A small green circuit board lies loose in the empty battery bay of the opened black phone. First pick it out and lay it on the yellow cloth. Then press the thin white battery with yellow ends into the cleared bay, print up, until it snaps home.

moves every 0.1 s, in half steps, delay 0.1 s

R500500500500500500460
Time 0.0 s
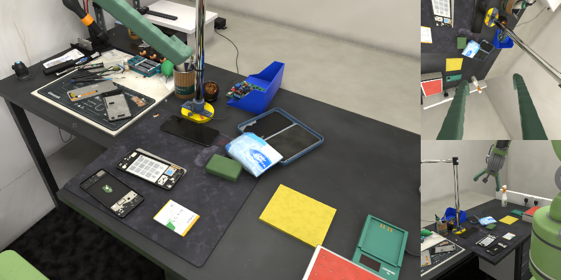C542 R488562398577557529497458591140e402431333

R494510496502506504460
R486528493507516510460
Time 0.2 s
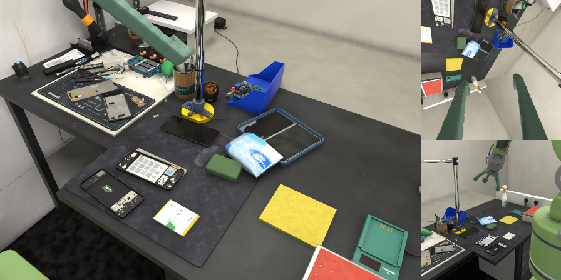C542 R487563397577557528499458591140e402431333

R474550488512530516500
R463568482515542524500
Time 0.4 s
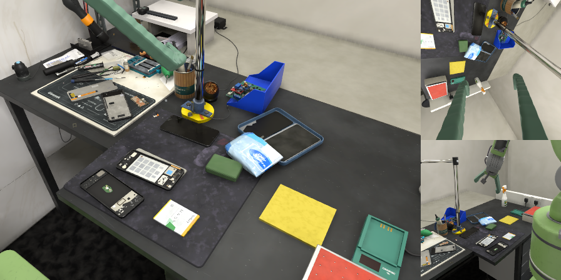C542 R485568396576561522511454588136e402433337

R455576479517548527460
R450576479516550530460
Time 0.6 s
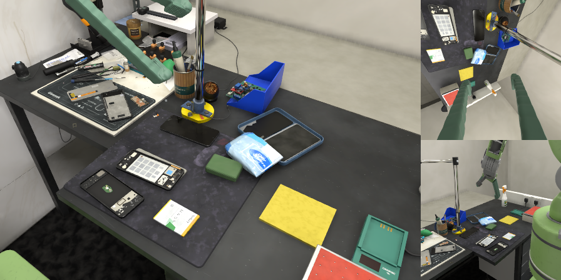C542 R480577394573567513531450581119e402435342

R449576482517550532460
R452574483518550534460
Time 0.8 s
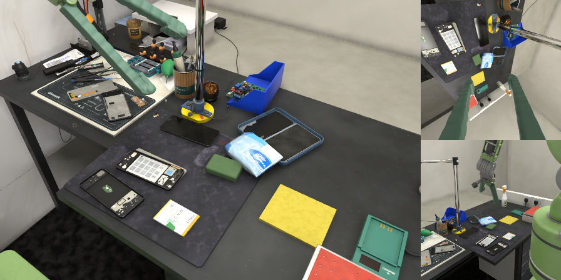C542 R474585392567574504551450570102e402438346

R455572484518550534460
R455570484519548535460
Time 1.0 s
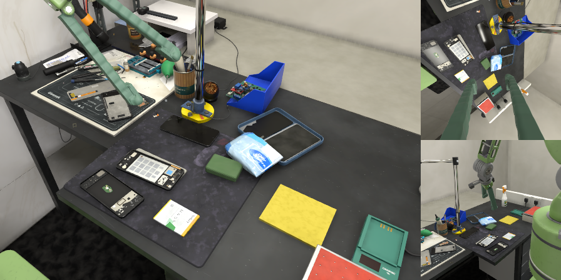C542 R469593390558582498569453555084e404440349

R454570482521546536460
R458570482521546536460
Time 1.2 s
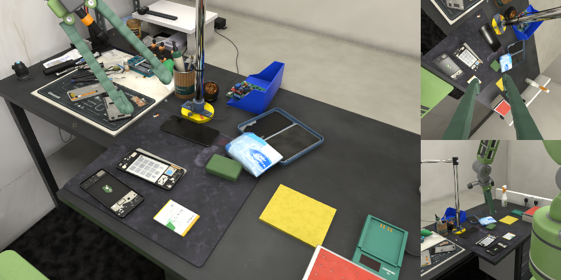C542 R464600388546589495583459538066e407442350

R458570482521546536460
R458572482523546535467
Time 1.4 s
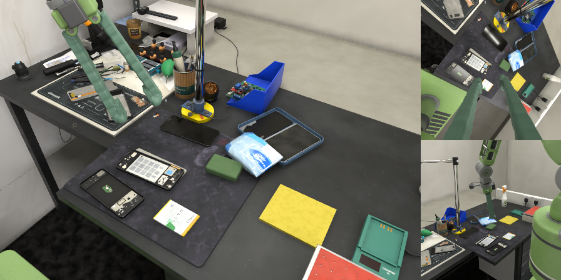C542 R460608386533594495593468519048e412444351

R457572483524548533500
R453572484523550529500
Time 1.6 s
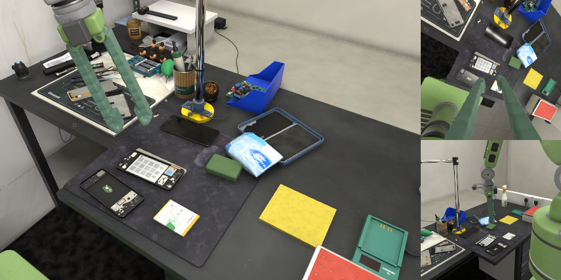C542 R455616384521598499598479499030e417447352

R452570487520550524500
R454566491517546518500
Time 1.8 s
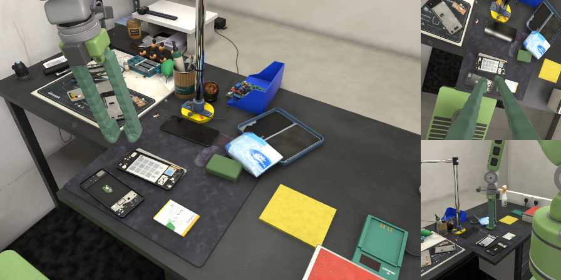C542 R450624383512599503597489479024e422450354

R456562490516542515500
R465550492511534510500
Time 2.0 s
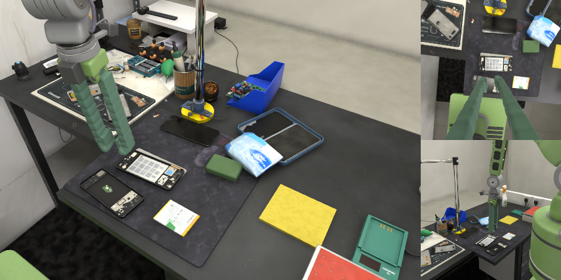C542 R446630382508599507593496463024e425455356

R476536491506524504500
R478532490503520501500
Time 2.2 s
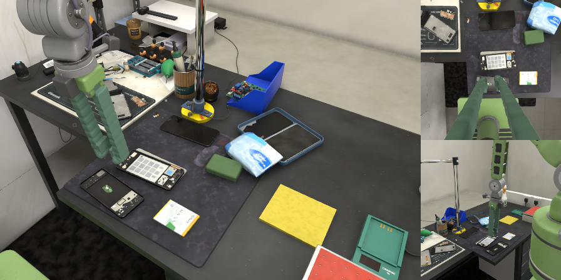C542 R443634382506599509589499454024e427457358

R481532491503520501500
R481530493503520501500
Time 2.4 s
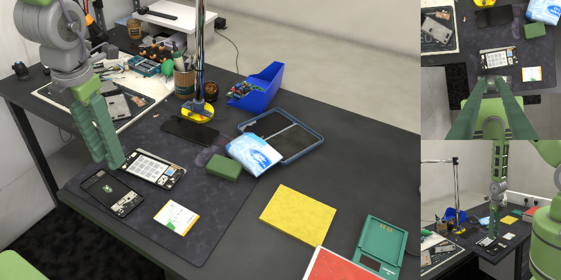C542 R441638381506599510585500448024e428460361

R481530493503520501500
R483532488502522499500
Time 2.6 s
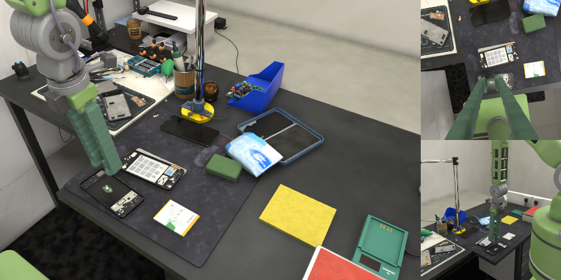C542 R439641380507599510581500441024e428463363

R488528488501520497500
R495514494
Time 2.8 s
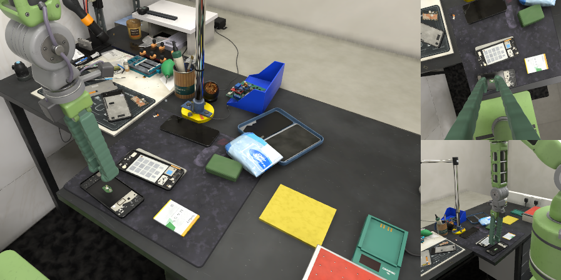C542 R438644379509599510576500435024e428466366

hold
hold
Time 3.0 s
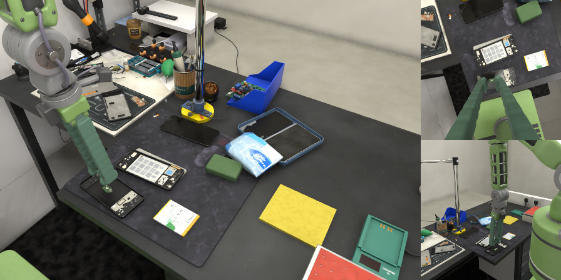C542 R438645378509599510576500434024e428466366

R502514499
R505530496500502500500
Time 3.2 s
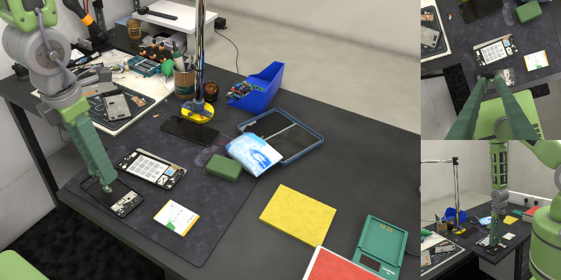C542 R438646378509599510576500434024e428467366

R506540495
R505542497
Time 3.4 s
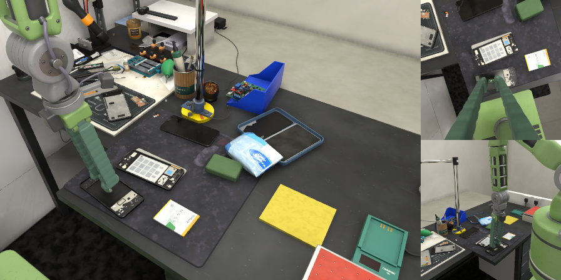C542 R438650378509599510575500434024e430471368

R502534499
R502522499
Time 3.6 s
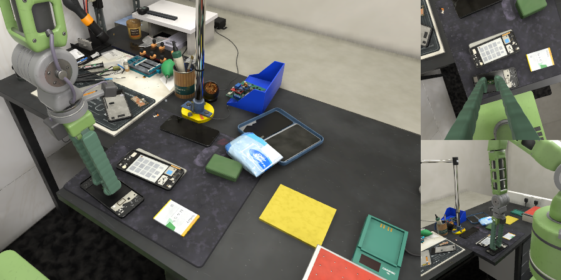C542 R439654377509599510575500434024e432476370

R500510500
R500504500
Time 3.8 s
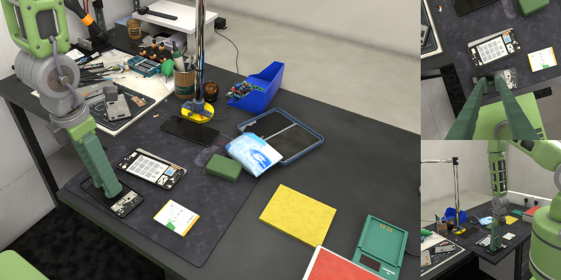C542 R439655377509599510575500434024e432477371

hold
R500502500500500500490
hold
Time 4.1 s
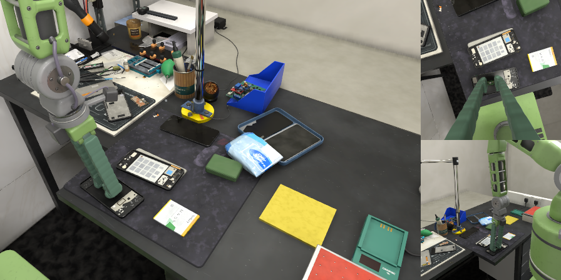C542 R439655377509599510575500434024e432477371

hold
hold
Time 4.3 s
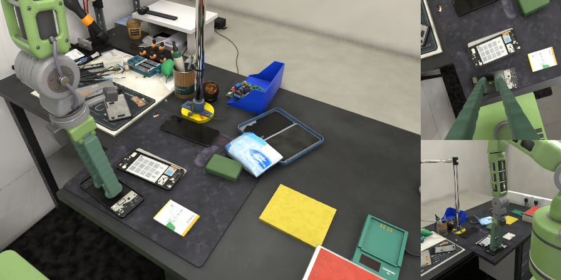C542 R439655377509599510575500434019e432477371

R500502500500500500496
hold
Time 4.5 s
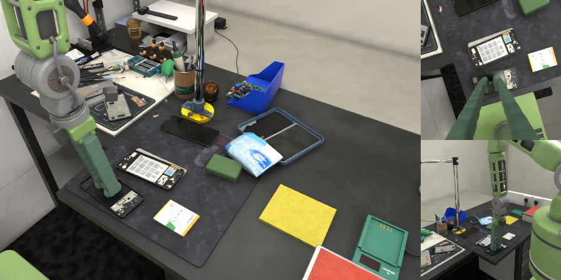C542 R439655377509599510575500434015e432477370

hold
R500490500
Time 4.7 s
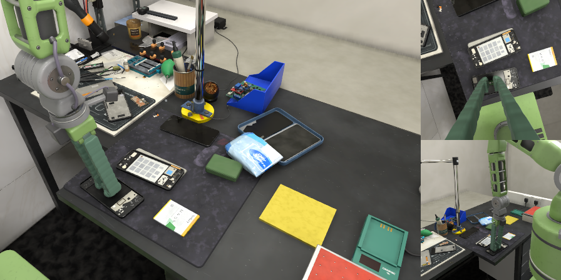C542 R439655377509599510575500434015e432477370

R500476500
R499462498
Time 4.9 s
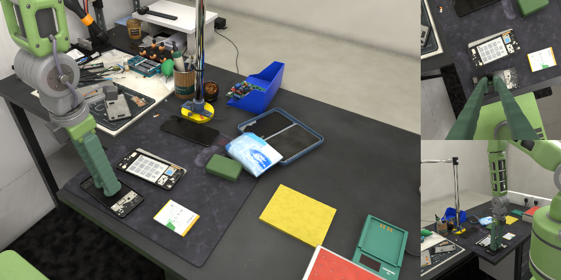C542 R439653377509599510575500434015e432474369

R500454500
R500462500
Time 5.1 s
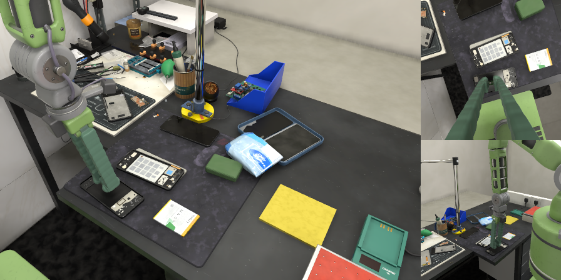C542 R439648377509599510575500434015e430469367

R500474500
R500488500
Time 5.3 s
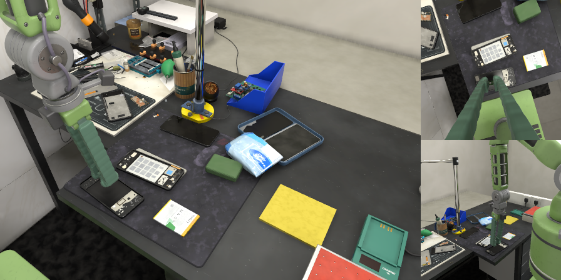C542 R439645377509599510575500434015e429466365

R500496500
hold
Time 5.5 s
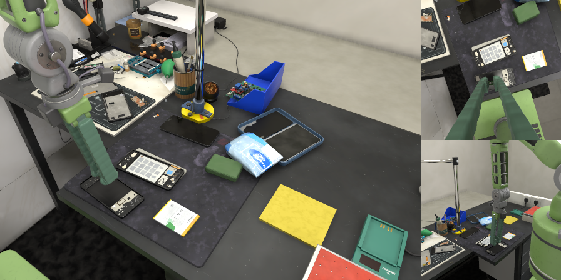C542 R439644377509599510575500434015e429466365

R500500500
hold
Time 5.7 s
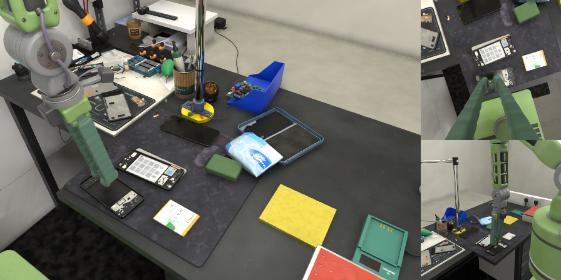C542 R439644377509599510575500434015e429466365

hold
hold
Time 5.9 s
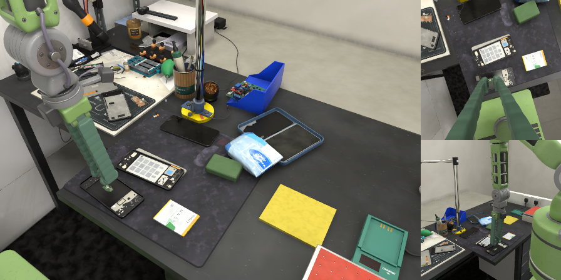C542 R439644377509599510575500434015e429466365

R500500500500500500509
hold
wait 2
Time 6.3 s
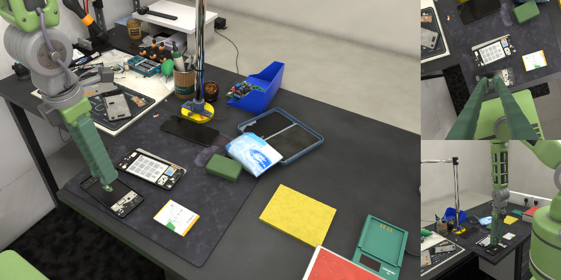C542 R439644377509599510575500434015e429466365

hold
hold
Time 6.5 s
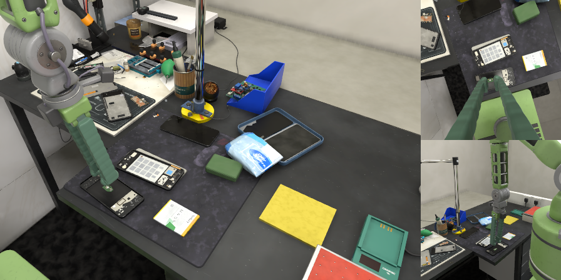C542 R439644377509599510575500434024e429466365

hold
hold
R500514500500498500500
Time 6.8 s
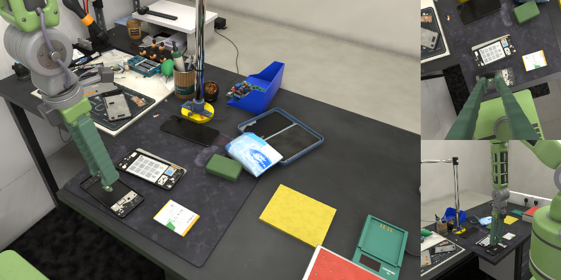C542 R439644377509599510575500434024e429466365

R501530502500496500500
R502542504500494500500
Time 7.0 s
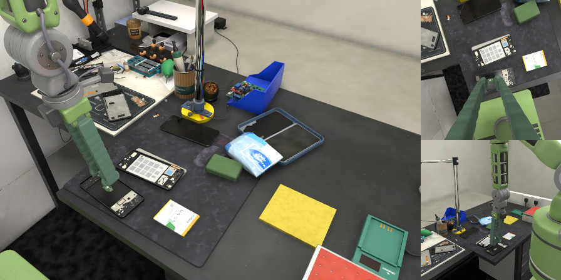C542 R439646377509599510576500435024e430469367

R502546504500492500500
R501536502500492500500
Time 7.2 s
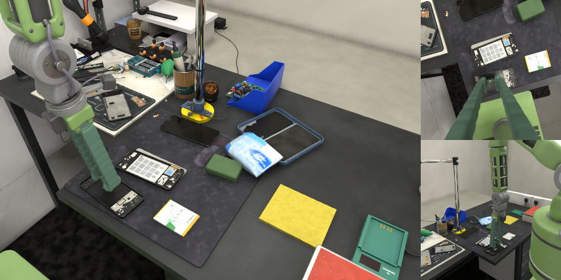C542 R439651378509599510577500436024e432474369

R501522502
R500510500
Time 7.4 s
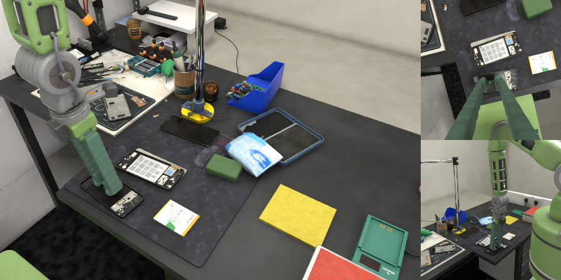C542 R439655378508599510579500439024e433476370

hold
R499502498500500500490
